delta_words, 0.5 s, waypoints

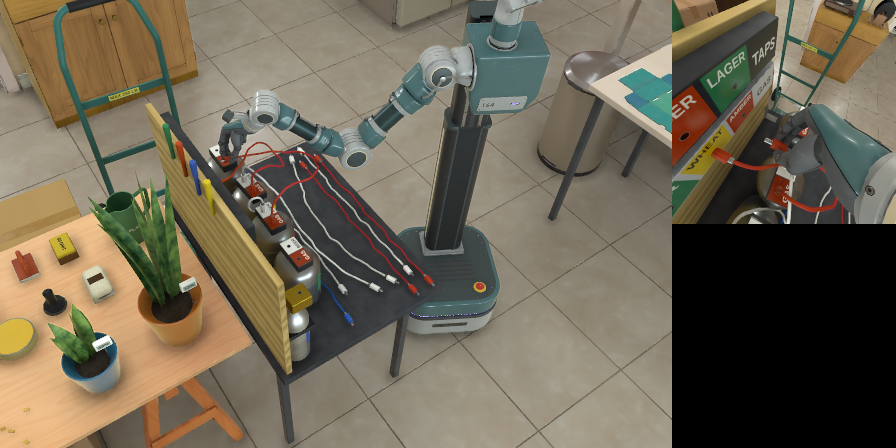R -296 1319 1340, -22 91 -35, -62 15 77, 11, tips 15 33 124, 24 59 125, 7 61 125, -10 43 56, -22 42 51. Base. Camera 2334, 1 77 64, 100 -1 0

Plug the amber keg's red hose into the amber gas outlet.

R left 32 down 25 away 13 tipnear 1 cw 6 tipright 4 close 11t502519493i498488496m499492497r500500500l501499501 B500500500
